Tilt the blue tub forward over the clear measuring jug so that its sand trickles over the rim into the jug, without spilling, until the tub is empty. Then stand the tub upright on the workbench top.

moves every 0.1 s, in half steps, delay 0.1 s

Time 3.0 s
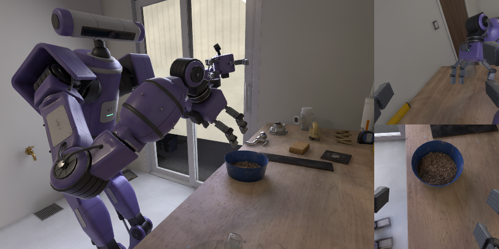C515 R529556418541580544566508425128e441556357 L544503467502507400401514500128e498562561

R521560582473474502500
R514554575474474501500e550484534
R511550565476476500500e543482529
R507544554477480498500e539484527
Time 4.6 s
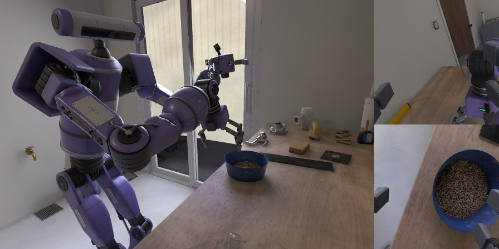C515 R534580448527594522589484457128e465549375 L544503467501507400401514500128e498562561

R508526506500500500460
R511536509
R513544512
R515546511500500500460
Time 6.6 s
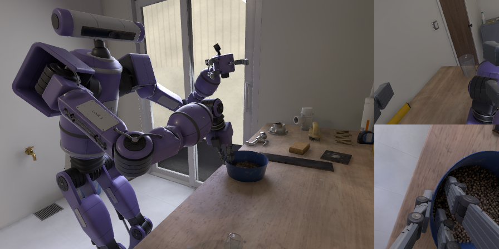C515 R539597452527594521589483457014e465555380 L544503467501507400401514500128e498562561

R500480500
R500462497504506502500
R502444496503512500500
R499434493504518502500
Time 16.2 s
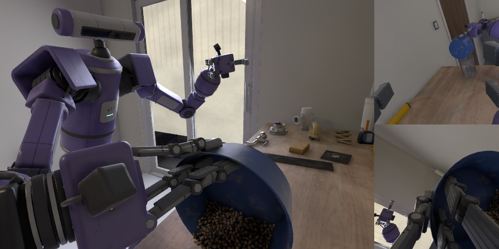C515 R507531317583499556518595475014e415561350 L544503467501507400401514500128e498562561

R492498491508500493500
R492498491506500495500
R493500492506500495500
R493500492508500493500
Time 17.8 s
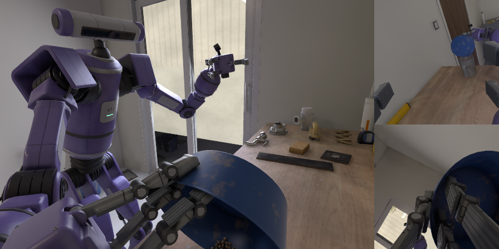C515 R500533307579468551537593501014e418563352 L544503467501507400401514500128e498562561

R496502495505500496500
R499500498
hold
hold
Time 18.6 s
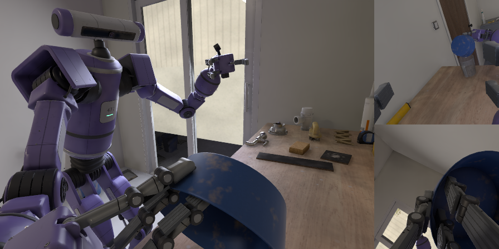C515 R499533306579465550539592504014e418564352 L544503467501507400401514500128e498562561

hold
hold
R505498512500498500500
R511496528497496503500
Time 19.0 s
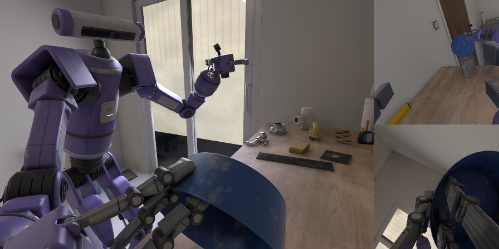C515 R499533307579465551539592504014e418564353 L544503467501507400401514500128e498562561

R523494551491492505500
R533492575487488509500
R538492591484486509500e512522524
R539494598482484510500e517520523
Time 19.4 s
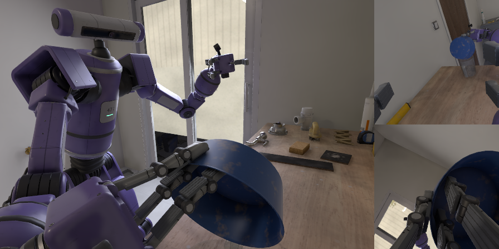C515 R504532319577474558533594499014e418567355 L544503467501507400401514500128e498562561

R541496600482482510500e516514518
R538498599481482508500e515508514
R538500599479484510500e519506513
R538502599479484510500e522502510
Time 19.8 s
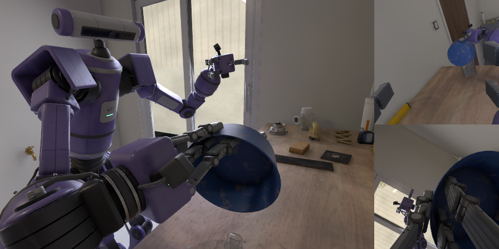C515 R513532341570488570527596489014e421571359 L544503467501507400401514500128e498562561

R536504601478482508500e523498509
R536504601477482507500e528494508
R536508601475482508500e531494508
R533512600475480508500e535492507
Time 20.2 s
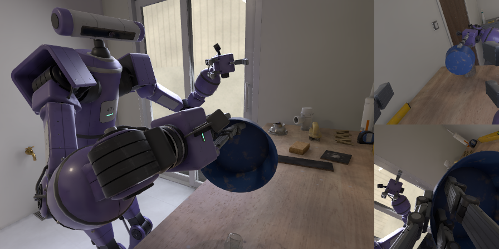C515 R522533366559509580523594473014e428570362 L544503467501507400401514500128e498562561

R532512602474480507500e538488507
R531512600473480505500e539484509
R529510602473480505500e545480509
R528510600471478503500e549478511
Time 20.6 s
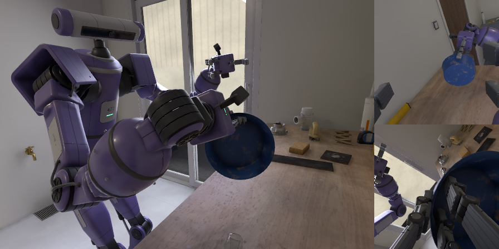C515 R528536386547526584523589460014e434568363 L544503467501507400401514500128e498562561

R525512597470478502500e550474512
R524514593472478501500e551474514
R520516588470478499500e548474516
R516522584470480499500e548476519
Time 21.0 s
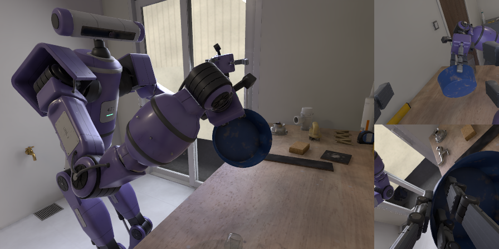C515 R533539407532545583530578446014e445563366 L544503467501507400401514500128e498562561

R515522579470480496500
R514530575470478496500
R512530569469478495500
R511534565471478493500e531466505
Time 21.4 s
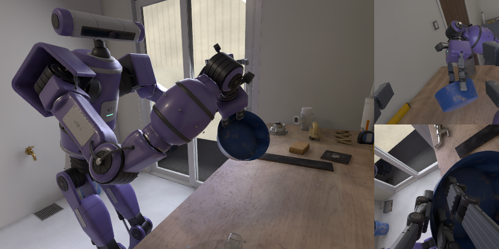C515 R536545424521563575542564435014e455557371 L544503467501507400401514500128e498562561

R508538559471480491500e527468503
R506540553471480491500
R505542551472478489500
R505544546472478489500
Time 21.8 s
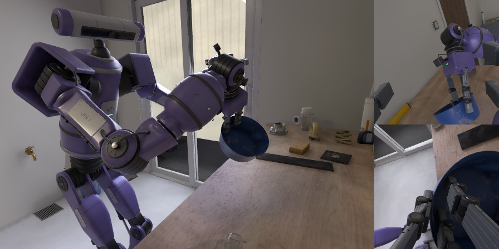C515 R538555439513579560558543431014e464551375 L544503467501507400401514500128e498562561

R503548540471480488500
R502550536473480487500
R500554531474478485500
R502558527474478485500
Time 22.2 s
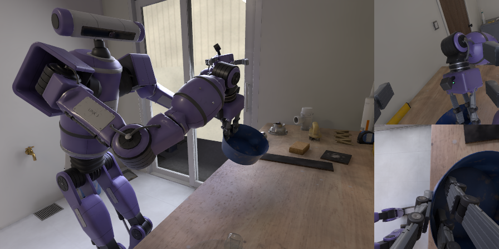C515 R539565446513588546571525434014e467550378 L544503467501507400401514500128e498562561

R501560523474478482500
R502560517476478481500e499516511
R499564511476480481500
R501568510477480480500
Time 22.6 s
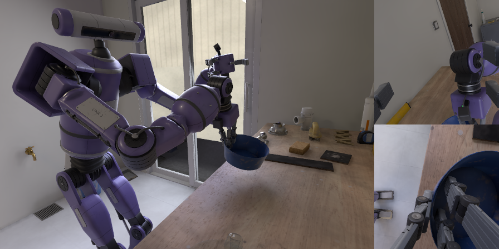C515 R539578451518593532583503444014e467551381 L544503467501507400401514500128e498562561

R501566507482482482500
R501560504485486486500
R501546502491490492500
R500534503496496495500
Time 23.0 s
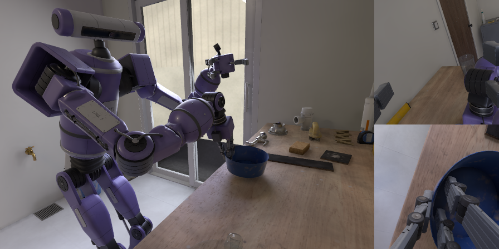C515 R539592452526594522589486456014e465556381 L544503467501507400401514500128e498562561

R501522502
R500514500
R500506500
hold
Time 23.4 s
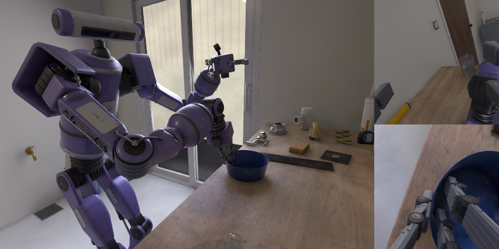C515 R539597453528594521589483457014e464558382 L544503467501507400401514500128e498562561

hold
R500502500503500503531
hold
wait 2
R500502500501500502500
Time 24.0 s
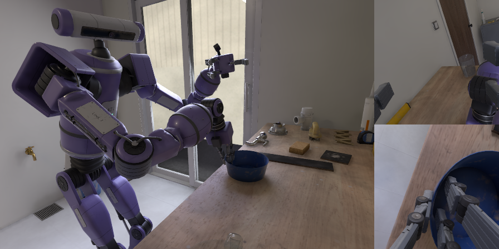C515 R539597453528594521589483457014e464558382 L544503467501507400401514500128e498562561

hold
hold
hold
hold
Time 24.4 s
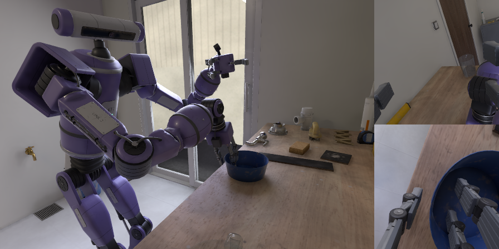C515 R539597453527594521589484457046e464558382 L544503467501507400401514500128e498562561

R499498498
R499496498
R496490498
R495480497
R489460491
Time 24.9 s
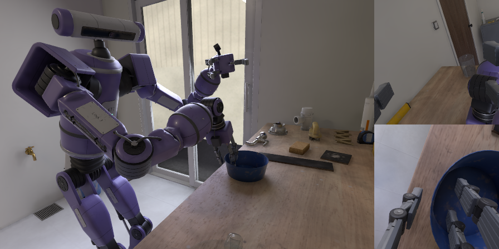C515 R538595452527594521589484457046e464557381 L544503467501507400401514500128e498562561

R484440487500500500528e502480487
R480420483e505472485
R479410484500500500540e511464482
R480416486498500501540e513464484
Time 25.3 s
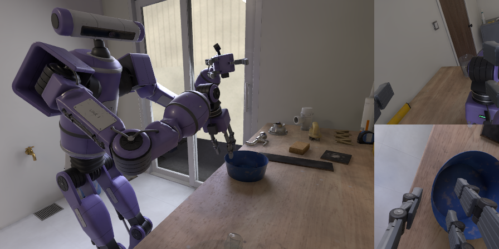C515 R535581449528594521589484457047e464553378 L544503467501507400401514500128e498562561

R485428489500500503540
R491450492501500502540
R495470494500500500540
R496488498500500500540
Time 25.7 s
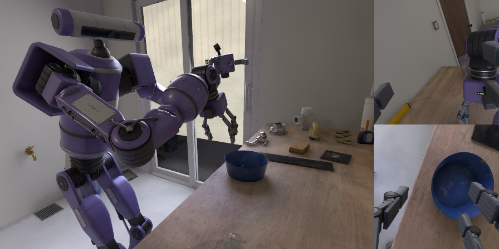C515 R532567447527594521589484457086e467546375 L544503467501507400401514500128e498562561

R500496500500500500540
hold
hold
hold
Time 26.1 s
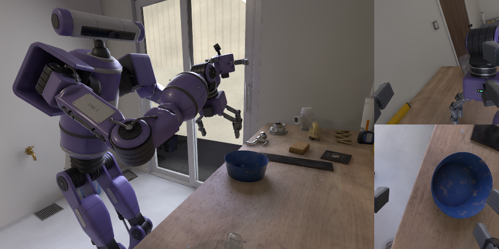C515 R532566447527594521589484457127e467545375 L544503467501507400401514500128e498562561

hold
hold
hold
hold
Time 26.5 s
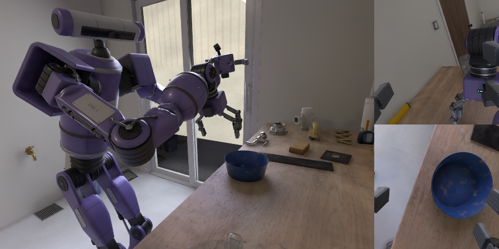C515 R532566447527594521589484457128e467545375 L544503467501507400401514500128e498562561

hold
hold
hold
hold
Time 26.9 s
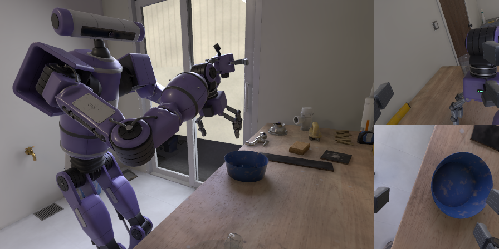C515 R532566447527594521589484457128e467545375 L544503467501507400401514500128e498562561

done
